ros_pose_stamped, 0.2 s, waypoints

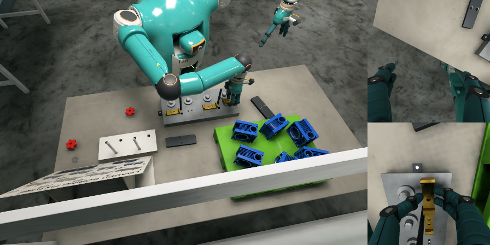R 407 55 75, 0 0 -100, 93 -38 0, 19, tips 0 -19 145, 12 17 146, -12 17 146. L 306 380 221, 0 1 -100, 1 -100 -1, 126, tips 0 75 145, 12 -74 147, -12 -74 147. Base. Camera 749 -436 822, -42 27 -87, 56 83 -1
right_pose: {position: {x: 0.4068, y: 0.0554, z: 0.0746}, orientation: {x: 0.829, y: 0.559, z: 0.002, w: 0.000}}
right_gripper: {position: 0.0188}
right_thumb: {thumb_x: 0.0000, thumb_y: -0.0190, thumb_z: 0.1447}
right_index: {index_x: 0.0115, index_y: 0.0170, index_z: 0.1460}
right_middle: {middle_x: -0.0115, middle_y: 0.0167, middle_z: 0.1460}
left_pose: {position: {x: 0.3057, y: 0.3799, z: 0.2208}, orientation: {x: -1.000, y: -0.003, z: 0.001, w: 0.003}}
left_gripper: {position: 0.1261}
left_thumb: {thumb_x: 0.0000, thumb_y: 0.0751, thumb_z: 0.1454}
left_index: {index_x: 0.0115, index_y: -0.0741, index_z: 0.1465}
left_middle: {middle_x: -0.0115, middle_y: -0.0741, middle_z: 0.1465}
base: {forward: 0.0000, left: 0.0000, turn_left: 0.000}

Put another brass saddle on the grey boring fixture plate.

right_pose: {position: {x: 0.4071, y: 0.0557, z: 0.0667}, orientation: {x: 0.836, y: 0.549, z: 0.003, w: 0.000}}
right_gripper: {position: 0.0039}
right_thumb: {thumb_x: 0.0000, thumb_y: -0.0050, thumb_z: 0.1394}
right_index: {index_x: 0.0115, index_y: 0.0066, index_z: 0.1420}
right_middle: {middle_x: -0.0115, middle_y: 0.0055, middle_z: 0.1421}
left_pose: {position: {x: 0.3056, y: 0.3798, z: 0.2209}, orientation: {x: -1.000, y: -0.003, z: 0.001, w: 0.003}}
